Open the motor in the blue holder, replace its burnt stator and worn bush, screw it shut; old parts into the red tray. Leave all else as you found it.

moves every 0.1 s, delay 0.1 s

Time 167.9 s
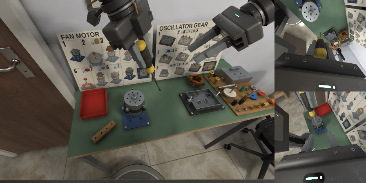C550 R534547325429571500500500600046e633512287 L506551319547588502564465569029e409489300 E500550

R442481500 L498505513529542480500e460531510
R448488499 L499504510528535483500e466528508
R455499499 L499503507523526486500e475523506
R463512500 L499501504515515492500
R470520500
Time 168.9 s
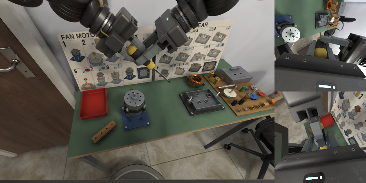C550 R500551325429571500500500600046e610507305 L505553325571570501570429500029e395500303 E500550

R501499499500500500460
R500499499500500500467
R500500500
hold
hold
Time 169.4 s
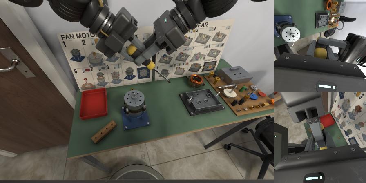C550 R500551325429571500500500600033e610507305 L505553325571570501570429500029e395500304 E500550

hold
L500500500500500500521
L500500500
hold
hold
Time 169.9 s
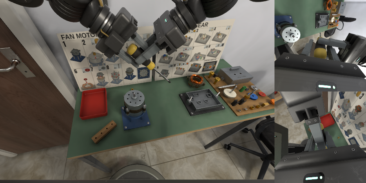C550 R500551324429571500500500600033e610507305 L505553325571570501570429500050e395501304 E500550

L499498499
L492491499
L482482500
L471472500
L466466499499501500500
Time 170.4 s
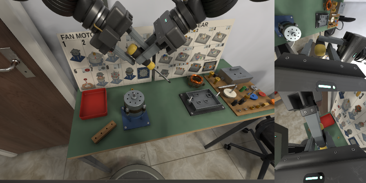C550 R500551324429571500500500600033e610507305 L500548325571570501570429500050e389500299 E500550

L469469499
L476476499
L487487500
R501502501 L495494500
R503513506501499496500
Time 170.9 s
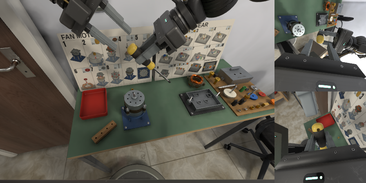C550 R500552325429571500500500600033e610507305 L490538324571570500570429500050e382498293 E500550

R506528513502497491500e488497505
R510543519503496486500
R512552524503496482500
R513556525503496481500
R513556526503495481500
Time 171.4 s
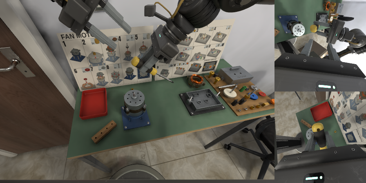C550 R504570333446584499494497600033e601507310 L490538324571570500570429500050e383498293 E500550

R514556525503495481500e462502517
R515556526503494480500e459503517
R515555526503494480500e456506517
R514555525502494480500e454511517
R513555525502495481500e452515516
